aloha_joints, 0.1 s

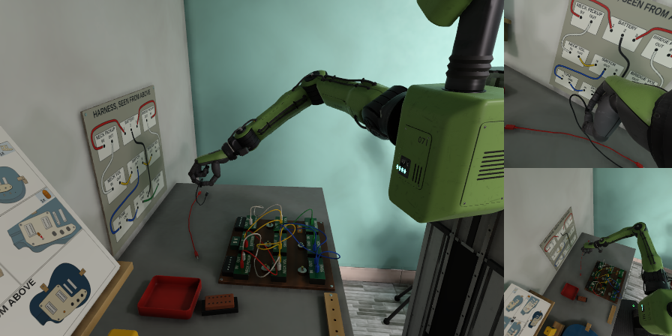R joints -33 96 96 -6 111, 521 -480 952, 35 16 -92, 93 -20 32, 0, tips 16 36 106, 19 54 109, 7 45 62, -10 43 55. Torso joints 694. Base. Camera 546 500 1412, -19 -91 -38, -98 21 -2
[-0.571, 1.672, 1.683, -0.102, 1.931, 0.00, 0.016, 0.036, 0.106, 0.019, 0.054, 0.109, 0.007, 0.045, 0.062, -0.010, 0.043, 0.055, 0.694, 0.000, 0.000, 0.000]

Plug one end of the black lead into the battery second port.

[-0.583, 1.693, 1.573, 0.169, 1.981, 0.00, 0.019, 0.046, 0.101, 0.021, 0.044, 0.102, 0.007, 0.045, 0.062, -0.010, 0.044, 0.055, 0.692, 0.000, 0.000, 0.000]
